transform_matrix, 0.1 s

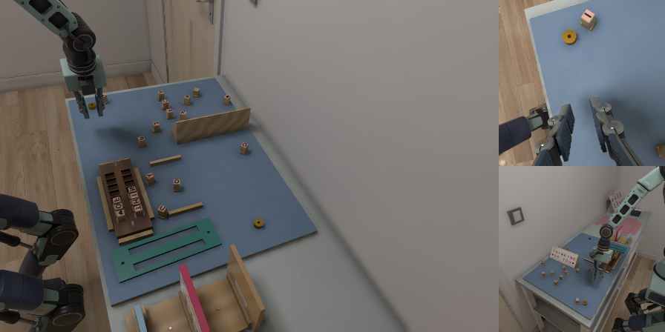R 360 178 99, -1 27 -96, 100 0 -1, 25. Base. Camera 351 -736 781, 37 59 -72, 90 -42 11
matrix: 0.000 1.000 -0.015 0.360 0.963 0.004 0.268 0.178 0.268 -0.014 -0.963 0.099; gripper: 0.025
base: 0.000 0.000 0.000

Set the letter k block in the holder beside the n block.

matrix: -0.001 1.000 -0.015 0.360 0.963 0.004 0.269 0.178 0.269 -0.014 -0.963 0.099
base: 0.000 0.020 0.000
